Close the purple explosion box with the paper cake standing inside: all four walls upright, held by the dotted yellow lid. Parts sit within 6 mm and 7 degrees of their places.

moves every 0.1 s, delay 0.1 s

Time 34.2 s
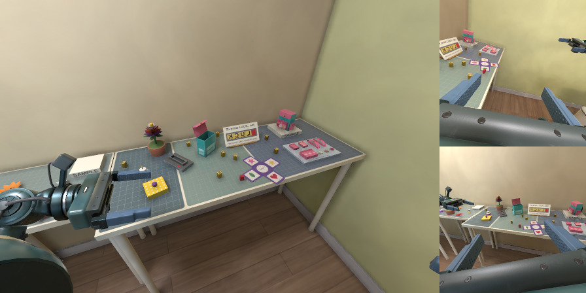C534 R578553284439513578576483562110e615525169 L462572316593516532533495406110e395594233

hold
B500498505
B501494518
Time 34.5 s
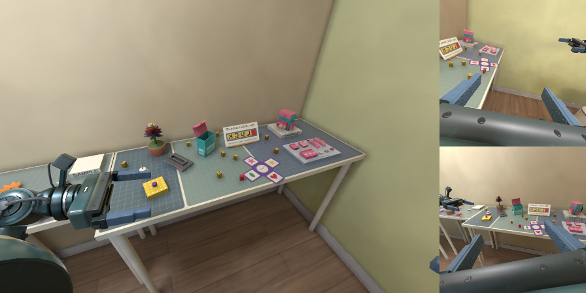C534 R578553284439513578576483562110e615525169 L462572316593516532533495406110e395594233

B503488535
B505482551
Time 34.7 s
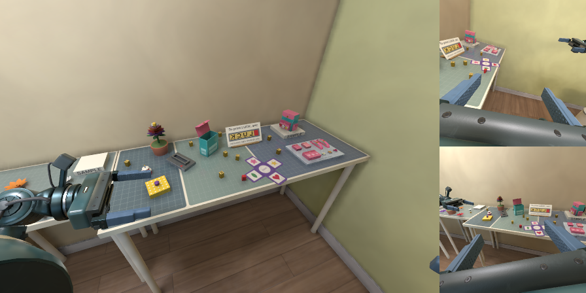C534 R578553284439513578576483562110e614525168 L462572316593516532533495406110e395594235

B506477563
B507475569
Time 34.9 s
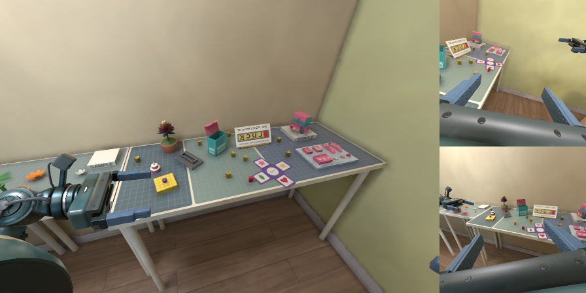C534 R578553284439513578576483562110e613525167 L462572316593516532533495406110e394594236

B507475570
B506477565
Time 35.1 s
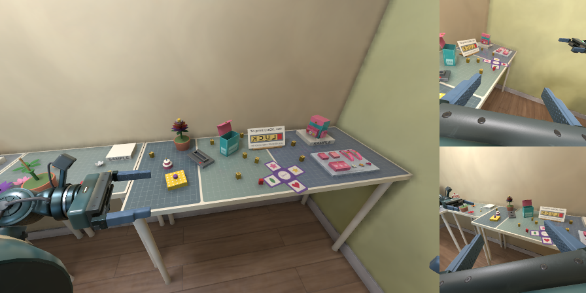C534 R578553284439513578576483562110e613525167 L462572316593516532533495406110e394594236

B505481556
B504486542
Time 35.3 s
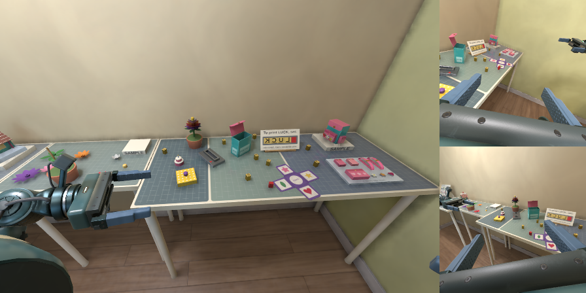C534 R578553284439513578576483562110e613525167 L462572316593516532533495406110e394594235

B502492524
hold
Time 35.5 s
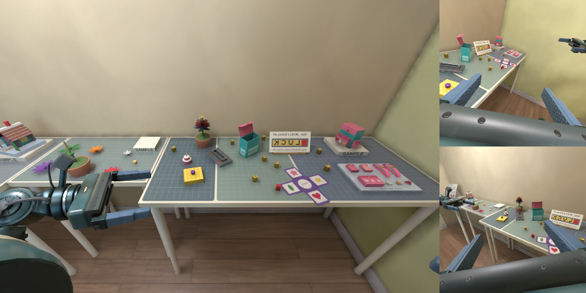C534 R578553284439513578576483562110e614525168 L462572316593516532533495406110e394594234

hold
hold
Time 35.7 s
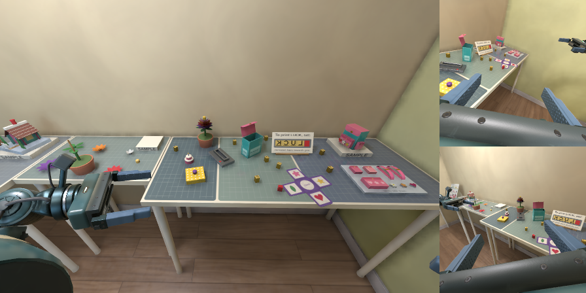C534 R578553284439513578576483562110e616525169 L462572316593516532533495406110e395594233

hold
hold
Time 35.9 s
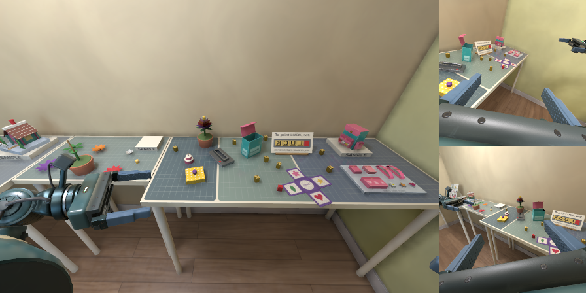C534 R578553284439513578576483562110e615525169 L462572316593516532533495406110e395594233

R510504511500504501460 L504505513499500500460
R520508523500508501460 L508510528498500500460
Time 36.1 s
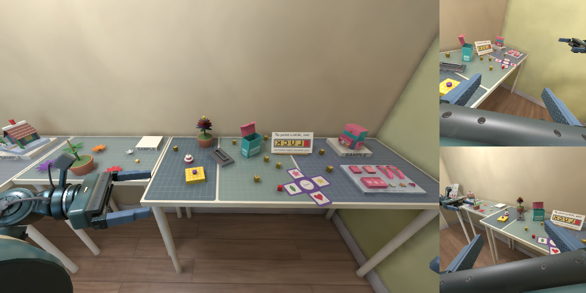C534 R578553285439513578577483562109e615525169 L462572317593516532533495406109e395594233

R527513536500511501463 L509515541497500501460
R528516543499513501500 L508518548496500503460
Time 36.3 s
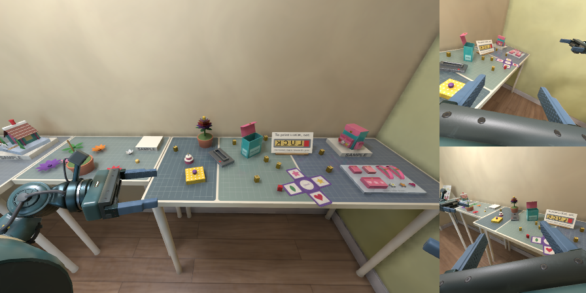C534 R583555290445513582581484557091e618527172 L464574324594516531533493406091e393594238

R526520547497513500500 L508521551495500506460
R524523548496513499500 L508521552495500509460
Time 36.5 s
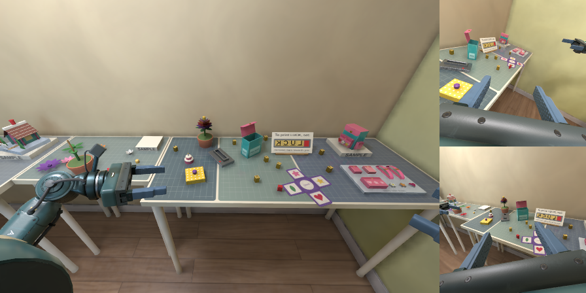C534 R588558300452513587586485549073e623531178 L466578334593519530532491406073e391593248

R522526547494513498500 L507522552495500513465
R519526544493511498500 L506521549495500514500
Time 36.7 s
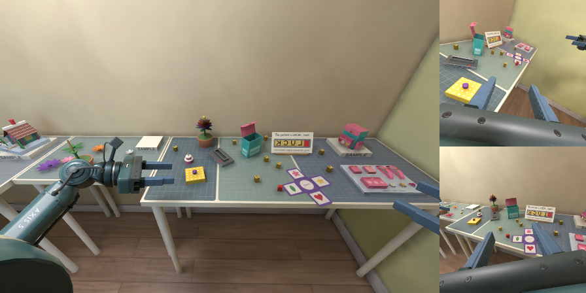C534 R593563310460517590590485542068e628535186 L468583345592527529532490406055e389590260

R513522533494508499500 L503516537497499512500
R507516522495506499500 L502510525498499509500
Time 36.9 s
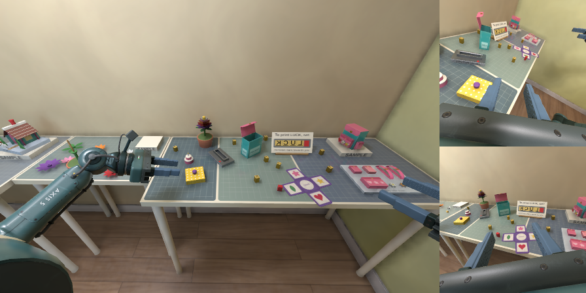C534 R597569319467522592592486536068e632538195 L469587354589537527533490406037e389585272

R504511515496504499500 L501507518498499507500
R504511514496503499500 L501507518498499507500
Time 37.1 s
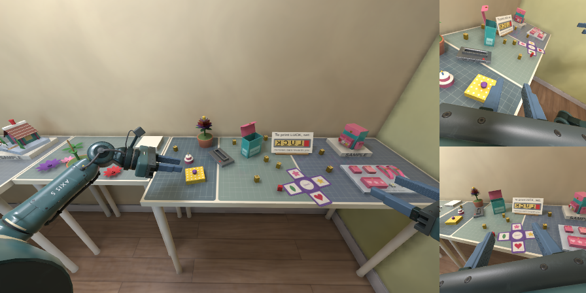C534 R598572322471524592593486533068e633540200 L470589358587542527534491406034e389583278

R505512514495503499500e502508515 L501507517498499506500
R505513516494503499500e502516515 L501507519498499507500e504500510
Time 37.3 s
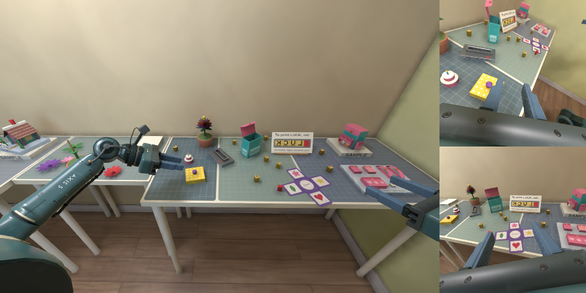C534 R598574325473527592594487532068e634541204 L470591362584546527534491407034e390582281

R503523524491504499500 L500512530497497511500e515495528
R503537535487506499500 L498515543496496516500
